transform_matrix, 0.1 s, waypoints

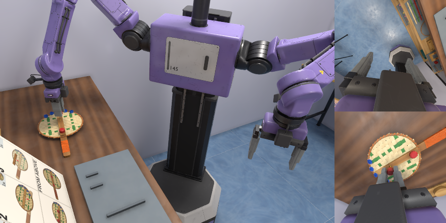R 341 -467 64, 0 -1 -100, 94 34 0, 20. L 478 317 225, 0 0 -100, 0 -100 0, 94. Base. Camera 1048 184 712, -79 -22 -58, -31 95 6
right matrix: -0.338 0.941 -0.003 0.341 0.941 0.338 -0.006 -0.467 -0.004 -0.005 -1.000 0.064; gripper: 0.020
left matrix: 1.000 0.000 0.000 0.478 0.000 -1.000 0.000 0.317 0.000 0.000 -1.000 0.225; gripper: 0.094
base: 0.000 0.000 0.000

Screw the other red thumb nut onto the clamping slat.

right matrix: -0.335 0.942 -0.005 0.341 0.942 0.335 -0.004 -0.472 -0.002 -0.006 -1.000 0.063; gripper: 0.001
